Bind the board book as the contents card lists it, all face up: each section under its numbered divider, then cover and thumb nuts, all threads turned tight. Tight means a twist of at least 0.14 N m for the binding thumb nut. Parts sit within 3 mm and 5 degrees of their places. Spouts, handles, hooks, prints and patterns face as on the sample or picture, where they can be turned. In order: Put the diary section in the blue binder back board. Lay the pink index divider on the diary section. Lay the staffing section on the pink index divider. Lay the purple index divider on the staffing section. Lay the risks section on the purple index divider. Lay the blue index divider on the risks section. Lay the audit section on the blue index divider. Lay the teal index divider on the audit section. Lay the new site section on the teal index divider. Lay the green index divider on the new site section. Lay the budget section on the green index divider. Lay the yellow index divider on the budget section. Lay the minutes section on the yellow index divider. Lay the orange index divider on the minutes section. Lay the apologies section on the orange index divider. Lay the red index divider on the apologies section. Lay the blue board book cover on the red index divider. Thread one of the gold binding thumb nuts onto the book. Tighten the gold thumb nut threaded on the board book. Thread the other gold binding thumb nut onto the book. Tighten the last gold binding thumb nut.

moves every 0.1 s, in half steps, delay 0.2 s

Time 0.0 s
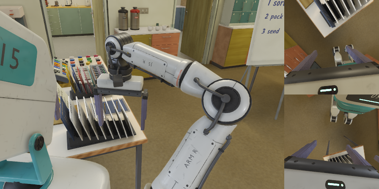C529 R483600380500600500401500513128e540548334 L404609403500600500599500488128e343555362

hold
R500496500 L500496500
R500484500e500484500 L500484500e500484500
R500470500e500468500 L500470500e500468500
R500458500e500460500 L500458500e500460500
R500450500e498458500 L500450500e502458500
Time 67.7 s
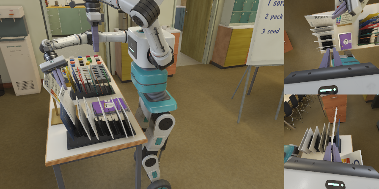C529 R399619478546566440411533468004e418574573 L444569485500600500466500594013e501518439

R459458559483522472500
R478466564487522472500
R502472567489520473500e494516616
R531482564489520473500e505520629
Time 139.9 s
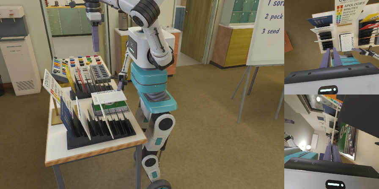C529 R461660551495499400498600499004e479607670 L444569485500600500466500594013e501519439

R500506500
R500508500
R500510500
R500510500
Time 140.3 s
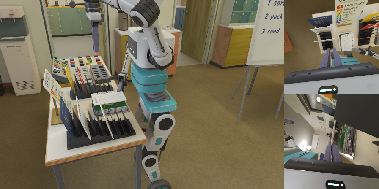C529 R461661551495499400499600499004e480609670 L444569485500600500466500594013e501519439

R500510500506500503500
R500510500510500503500
R500510498512500503500
R500512498513500506500
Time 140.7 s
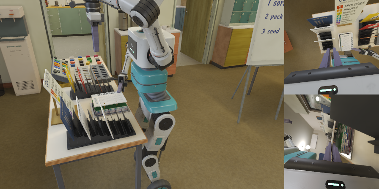C529 R461664551495502400498600502004e480610669 L444569485500600500466500594013e501519439

R500510500511500505500
R500506500506500503500
R500504500
hold
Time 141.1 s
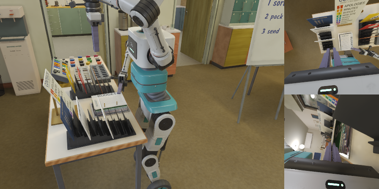C529 R461666551495510401495599510004e479607670 L444569485500600500466500594013e501519439

hold
R500500500502500500514
hold
hold
hold
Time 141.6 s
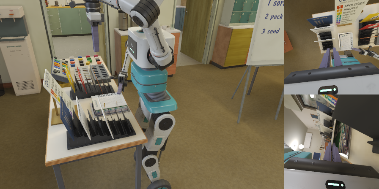C529 R461666551495511401494599511004e479607670 L444569485500600500466500594013e501519439

hold
hold
R500500502
R499500512
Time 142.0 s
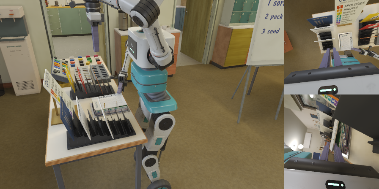C529 R461666551495511401494599512018e479607670 L444569485500600500466500594013e501519439

R495500526
R494500536
R495500540
R497490526502496504500
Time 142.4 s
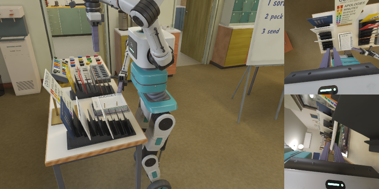C529 R461666553495511401494599512018e479605671 L444569485500600500466500594013e501519439

R497480506503490508500
R500466484506484515500
R500456466510480519500
R499448460512476522500
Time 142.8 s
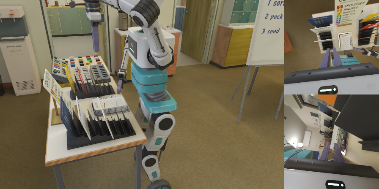C529 R460665560497512401492599513018e476598673 L444569485500600500466500594013e501519439

R493446461512474522500
R482446466511474524500
R473446473511474524500
R462446481513476522500
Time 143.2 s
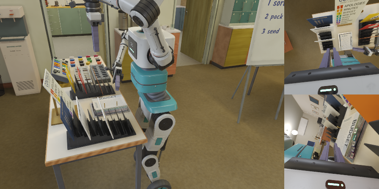C529 R459653551513522403472594518018e469592673 L444569485500600500466500594013e501519439

R451448490513476524500
R444450499513476524500
R437452508513476522500
R432454514512476522500
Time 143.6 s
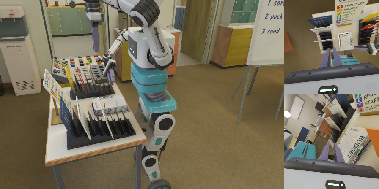C529 R451641547526535410451585519018e464591671 L444569485500600500466500594013e501519439

R431456520511476524500
R433458524511476524500
R432460526513476524500
R432460530513474524500e441506457
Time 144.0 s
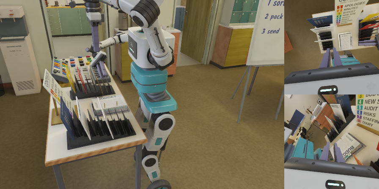C529 R436631550535549420434573516018e455596666 L444569485500600500466500594013e501519439

R432462532513474524500
R429462534513476524500
R427464534513476524500
R425468537513474524500
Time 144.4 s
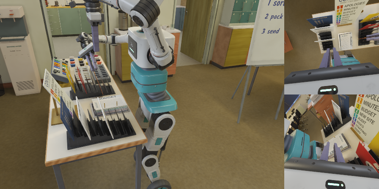C529 R421622557539563433419558508018e443598656 L444569485500600500466500594013e501518439

R421474541513474524500
R414484544512474522500e457456457
R408496547512474520500e464438463
R405508551514476520500e466434462
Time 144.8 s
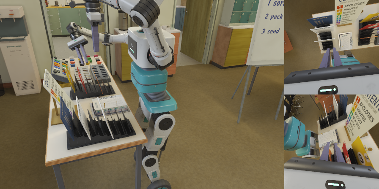C529 R403614565538576447409542497018e431594645 L444569485500600500466500594013e501519439

R405520553512476520500e469438458
R405528555510476517500e470444450
R409532555510478515500e471450436
R422534547510482513500e474462432
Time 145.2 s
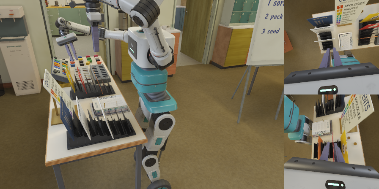C529 R383615576535585461407531482018e423580635 L444569485500600500466500594013e501518439

R433534540509486511500e479480425
R450536532507488511500
R469542524505490507500
R486550518503494504500
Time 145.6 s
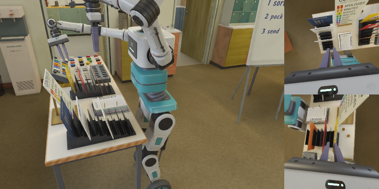C529 R367620585533590471408525471018e416571619 L444569485500600500466500594013e501518439

R501556510
R509550507
R510536503
R506520501
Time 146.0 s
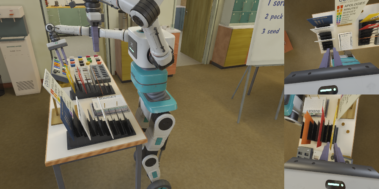C529 R362629590531592475409522466018e416575616 L444569485500600500466500594013e501518439

hold
hold
hold
R500500500500500500482
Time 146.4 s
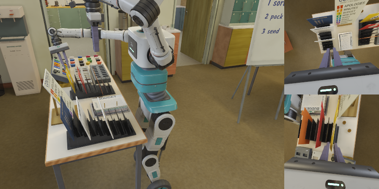C529 R364636591531592476408522466018e417578621 L444569485500600500466500594013e501518439

hold
hold
hold
hold
hold
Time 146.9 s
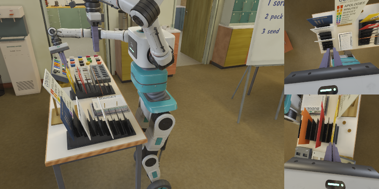C529 R364636591531592476408522466002e417578621 L444569485500600500466500594013e501518439

R498492500
R494478499
R492460497
R492444497500502502500
R500430496493508505500
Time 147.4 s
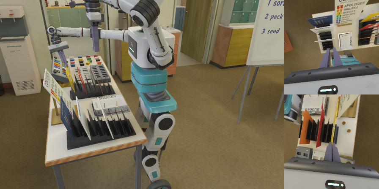C529 R363633591531592475408522466002e416577619 L444569485500600500466500594013e501518439

R512420499487514508500
R517420490483520506500
R514428463480524500500
R506442434479524493500
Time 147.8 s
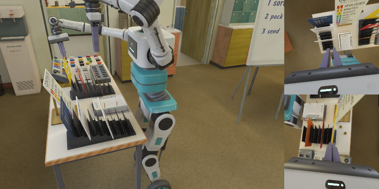C529 R364616590524591467405515472002e418571626 L444569485500600500466500594013e501518439

R498454415479526487500
R499464407482526482500
R507472410483524478500
R520478418483524478500
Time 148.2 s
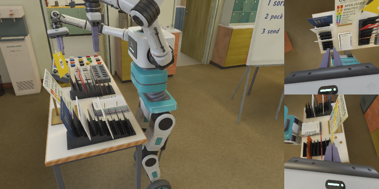C529 R365604575522584450402519489002e420570629 L444569485500600500466500594013e501518439

R536484432483524476500
R555488448483522474500
R573494462483520472500
R588504474485520472500e543536580
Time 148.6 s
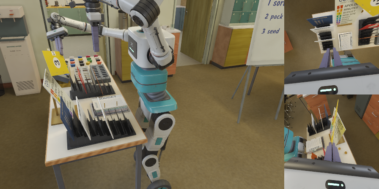C529 R369600559525574437406533502002e419573628 L444569485500600500466500594013e501518439

R597512481485520472500e552530585
R602522486485518470500
R602532486485516470500
R598540486485516472500
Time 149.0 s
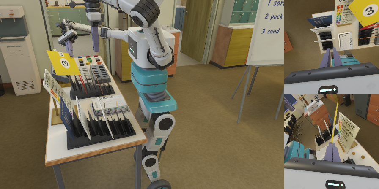C529 R391601552528558424418555512002e428581644 L444569485500600500466500594013e501519439

R594548485485518472500
R590552485485518472500
R587556484487516472500
R584558486489514473500
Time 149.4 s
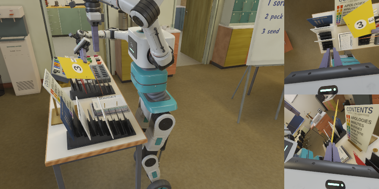C529 R412610548527543414434573516002e443586659 L444569485500600500466500594013e501519439

R582554488489516474500
R580554491489516474500
R579554495489516474500
R575554497487516474500
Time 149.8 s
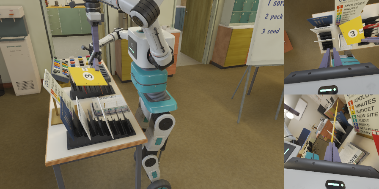C529 R430622545523529407452587515002e455587667 L444569485500600500466500594013e501519439

R570556500489514476500
R566558508489514476500
R561562513489516474500
R552570518489516476500
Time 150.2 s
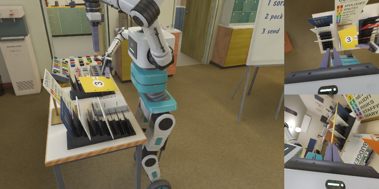C529 R447634544516516403472595511002e461587671 L444569485500600500466500594013e501519439

R546574522488514478500
R536570520490512479500
R526564519494510483500
R516552514497508490500e501532490
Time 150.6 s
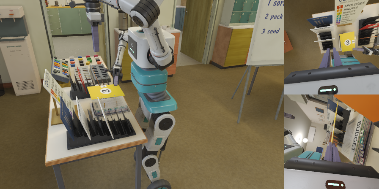C529 R458650549506505400492600505002e464594670 L444569485500600500466500594013e501519439

R509534507499504494500
R502518502
R502508502
R500502500500500500500
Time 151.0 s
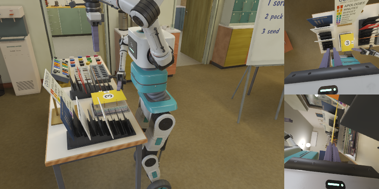C529 R461659551501502400499600502002e465602668 L444569485500600500466500594013e501519439

R500500500
hold
R500500500
R500504502
R500506502
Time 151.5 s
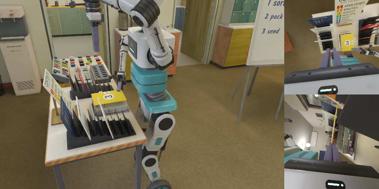C529 R461661551501502400499600502002e465603668 L444569485500600500466500594013e501519439

R500506500498500502500
R500506500
R500506500500500500500
R500508500
